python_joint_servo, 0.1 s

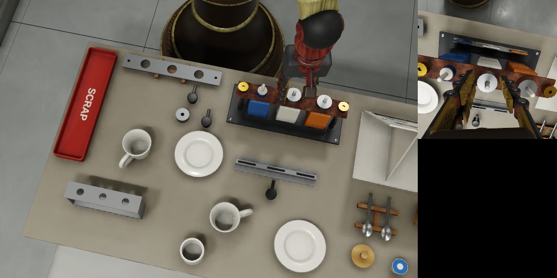R joints -49 24 29 84 0 43 -166, 428 464 160, 0 0 -100, -58 82 0, 43. Torso joints 255. Camera 965 582 1221, -29 -19 -94, -57 82 0
arm.servo_j([-0.861, 0.414, 0.500, 1.474, 0.002, 0.749, -2.897])
arm.gripper.move(0.043)
torso.move(0.255)

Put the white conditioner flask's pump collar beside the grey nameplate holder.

arm.servo_j([-0.861, 0.409, 0.502, 1.478, 0.002, 0.741, -2.879])
arm.gripper.move(0.049)
